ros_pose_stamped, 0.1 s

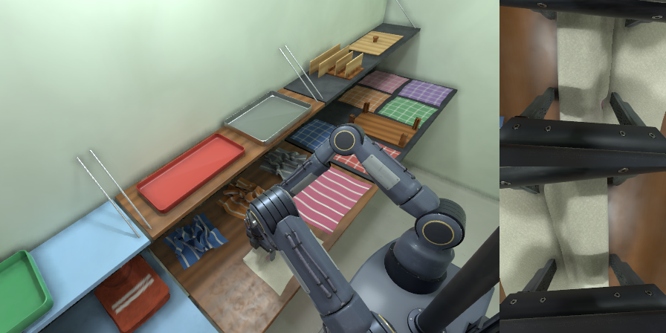R 512 -52 13, -1 1 -100, 100 0 -1, 88. L 512 62 14, 0 0 -100, -100 0 0, 92. Base. Camera 80 439 1013, 55 -47 -69, -71 -69 -10
right_pose: {position: {x: 0.5123, y: -0.0516, z: 0.0134}, orientation: {x: -0.706, y: -0.708, z: 0.000, w: 0.004}}
right_gripper: {position: 0.0884}
left_pose: {position: {x: 0.5122, y: 0.0622, z: 0.0140}, orientation: {x: 0.708, y: -0.706, z: 0.002, w: 0.001}}
left_gripper: {position: 0.0920}
base: {forward: 0.0000, left: 0.0000, turn_left: 0.000}

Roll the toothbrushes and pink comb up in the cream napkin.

right_pose: {position: {x: 0.5099, y: -0.0512, z: 0.0137}, orientation: {x: -0.706, y: -0.708, z: 0.003, w: 0.001}}
right_gripper: {position: 0.0834}
left_pose: {position: {x: 0.5098, y: 0.0625, z: 0.0143}, orientation: {x: 0.708, y: -0.707, z: 0.003, w: 0.001}}
left_gripper: {position: 0.0860}
base: {forward: 0.0001, left: 0.0001, turn_left: 0.000}
